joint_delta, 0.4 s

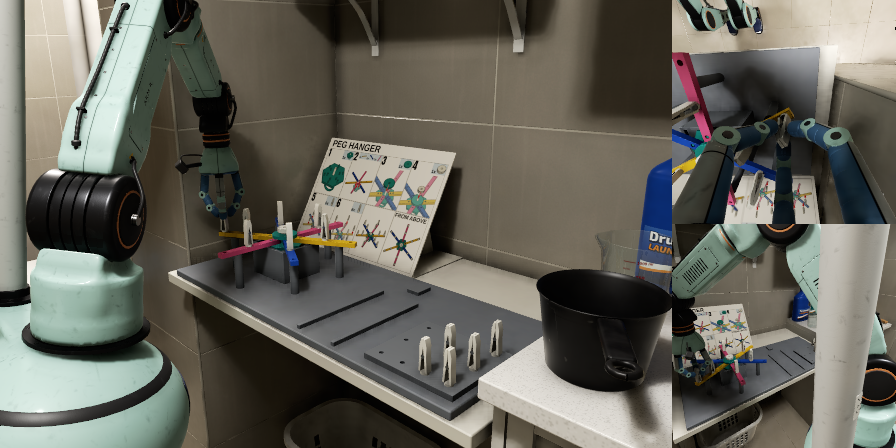R joints -41 25 96 -9 55 -11, 370 324 147, -1 -4 -100, 54 84 -4, 14, tips 0 -16 146, 12 6 145, -14 8 146. Torso joints 257. Base. Camera -288 -783 479, 65 71 -28, 73 -68 -2

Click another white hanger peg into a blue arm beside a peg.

R511461503506534519538t500482500i516510501m484509500
